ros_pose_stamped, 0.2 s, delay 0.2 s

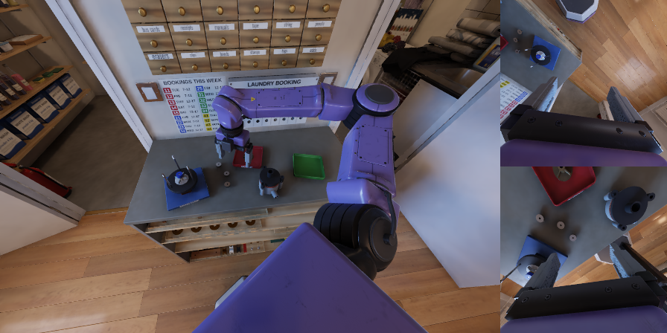R 453 -267 187, 1 0 -100, -89 -46 -1, 94. L 540 171 484, 0 0 -100, 0 100 0, 94. Base. Head -40 50. Camera 109 -50 629, 49 -41 -77, -64 -77 0
right_pose: {position: {x: 0.4531, y: -0.2667, z: 0.1871}, orientation: {x: -0.855, y: 0.519, z: -0.002, w: 0.004}}
right_gripper: {position: 0.0940}
left_pose: {position: {x: 0.5397, y: 0.1707, z: 0.4837}, orientation: {x: 0.000, y: -1.000, z: 0.000, w: 0.000}}
left_gripper: {position: 0.0940}
base: {forward: 0.0000, left: 0.0000, turn_left: 0.000}
head: {pan: -0.697, tilt: 0.880}

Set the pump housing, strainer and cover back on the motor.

right_pose: {position: {x: 0.3876, y: -0.3497, z: 0.1510}, orientation: {x: -0.956, y: 0.295, z: 0.002, w: 0.000}}
left_pose: {position: {x: 0.5399, y: 0.1709, z: 0.4837}, orientation: {x: 0.000, y: -1.000, z: 0.000, w: 0.000}}
head: {pan: -0.695, tilt: 0.880}
